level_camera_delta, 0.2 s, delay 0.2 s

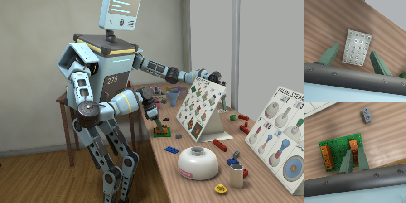R 18 435 1166, 38 93 -1, -1 -1 -100, 14. L 436 440 1528, 18 98 8, 42 -1 -91, 79. Base. Camera 478, -2 24 97, 100 7 0

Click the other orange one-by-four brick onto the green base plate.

R503502501501501499486 L500499500500500500500 B500500500
